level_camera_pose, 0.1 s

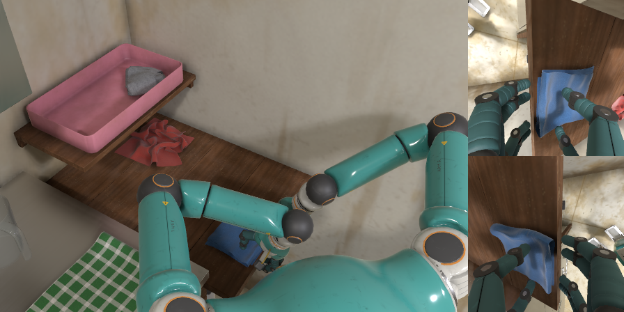R 118 1003 784, -41 89 19, 76 45 -46, 49, tips 0 -34 145, 12 32 147, -12 32 147. L 68 1006 708, -34 89 31, -76 -45 46, 49, tips 0 34 145, 12 -32 146, -12 -32 146. Base. Camera 1848, 1 68 73, 100 -2 0
R529751446459589519576545454049t500500500i500500500m500500500 L517751427466589531424455546049t500500500i500500500m500500500 B500500500

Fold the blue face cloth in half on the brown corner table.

R529754446458589519576545454050t500499500i500501500m500501500 L517755427466589531424455546050t500501500m500499500
